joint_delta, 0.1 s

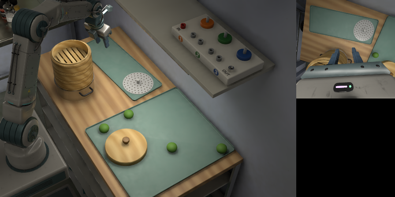R joints -38 24 -9 94 3 49 6, 551 289 253, 22 10 -97, 39 -92 -1, 40. Torso joints 537. Base. Camera -54 -1014 1442, 37 56 -74, 85 -53 2

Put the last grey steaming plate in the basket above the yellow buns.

R556528507503520433439500
